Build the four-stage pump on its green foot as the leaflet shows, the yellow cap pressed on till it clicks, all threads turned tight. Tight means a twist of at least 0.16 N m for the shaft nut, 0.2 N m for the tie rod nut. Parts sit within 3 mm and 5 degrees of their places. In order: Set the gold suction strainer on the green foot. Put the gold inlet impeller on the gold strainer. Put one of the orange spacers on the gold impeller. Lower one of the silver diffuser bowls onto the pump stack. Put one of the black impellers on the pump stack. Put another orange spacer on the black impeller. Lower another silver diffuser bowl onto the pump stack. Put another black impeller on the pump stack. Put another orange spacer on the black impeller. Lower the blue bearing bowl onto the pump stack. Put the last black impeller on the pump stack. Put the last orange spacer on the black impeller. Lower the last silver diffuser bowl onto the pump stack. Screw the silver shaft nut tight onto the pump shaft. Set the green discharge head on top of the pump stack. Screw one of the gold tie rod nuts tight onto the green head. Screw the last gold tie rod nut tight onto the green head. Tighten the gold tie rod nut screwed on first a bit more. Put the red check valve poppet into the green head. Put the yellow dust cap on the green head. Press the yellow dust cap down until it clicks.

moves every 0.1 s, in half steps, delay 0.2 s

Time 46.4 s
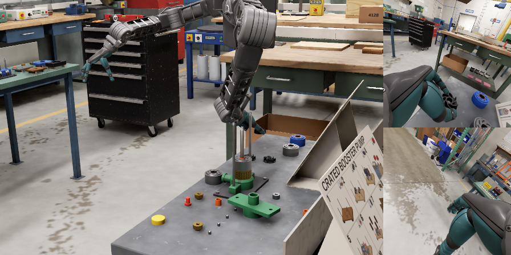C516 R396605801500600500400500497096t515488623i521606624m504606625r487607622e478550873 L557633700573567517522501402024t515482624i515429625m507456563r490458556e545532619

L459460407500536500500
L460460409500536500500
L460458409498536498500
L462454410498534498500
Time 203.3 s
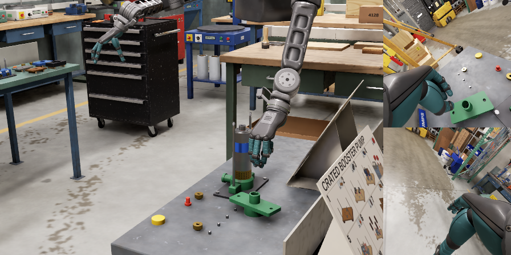C516 R409584800500600500403500477096t515488623i521606624m504606625r487607622e475529887 L545618581500600500561500579011t515466624i523440626m506440625r490460566e587501650

L502480498t500518500i500482500m500482500
L505464497t500517500i500483500m500483500
L513456497
L527460500m500496500
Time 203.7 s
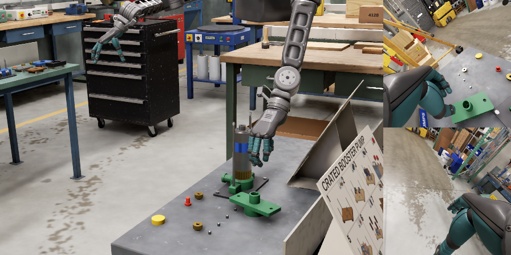C516 R409584800500600500403500477096t515488623i521606624m504606625r487607622e475529887 L545616581500600500561500579035t515478625i523428626m506428625r490460566e586499650

L549468500
L566476500
L561482501
L545488502
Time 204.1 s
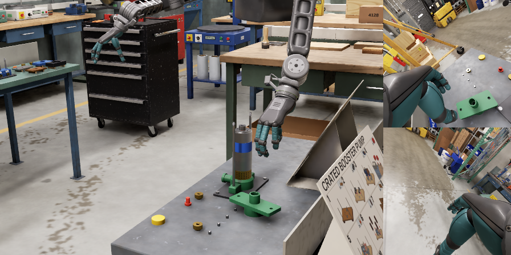C516 R409584800500600500403500477096t515488623i521606624m504606625r487607622e475529887 L552608580500600500561500579049t515485624i523421626m506421625r490460566e585491651

L522494501
hold
hold
hold
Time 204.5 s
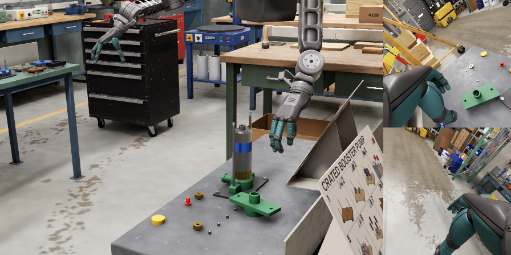C516 R409584800500600500403500477096t515488623i521606624m504606625r487607622e475529887 L560606580500600500561500579050t515485624i523421626m506421625r490460566e585487652

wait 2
B500500494
B500500479
L500500502 B500500460
B500500447
B499500443
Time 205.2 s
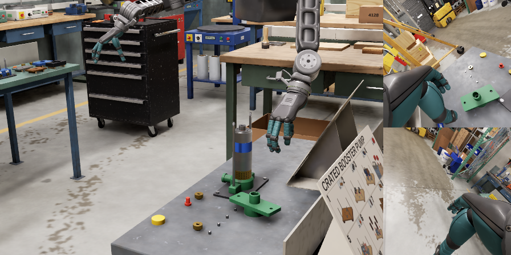C516 R410584803500600500402500479096t515488623i521606624m504606625r487607622e477529889 L556606580500600500562500578050t515486624i523421626m506421625r490460566e582487651

B499500449
B500500464
B501500484
hold
